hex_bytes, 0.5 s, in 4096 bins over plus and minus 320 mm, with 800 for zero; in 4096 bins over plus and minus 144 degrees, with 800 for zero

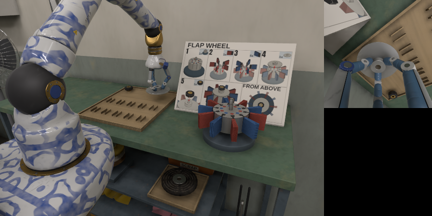R -35 331 933, 2 100 2, -100 2 4, 29, tips 0 -22 146, 19 11 146, -20 12 146. Base. Camera 411, -2 43 90, 100 5 0

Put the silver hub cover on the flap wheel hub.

96E6BC5968028037F7E6A800800800800800800800800800800800800
